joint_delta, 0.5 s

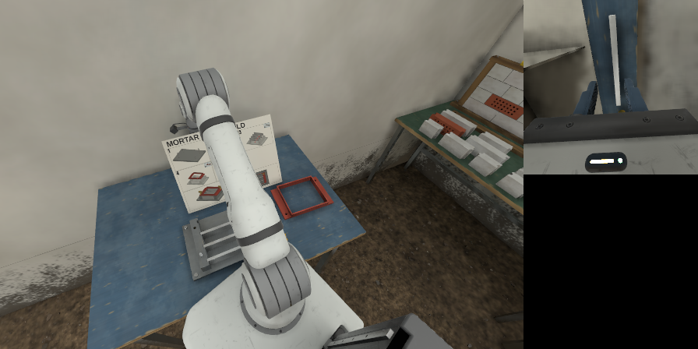R joints 14 53 77 0 51 -86, 692 -154 95, -1 0 -100, 95 -31 -1, 40. Torso joints 595. Base. Head -40 50. Camera -17 100 772, 49 -42 -76, -64 -77 0

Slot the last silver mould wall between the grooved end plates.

R502541485500474498500 E501500
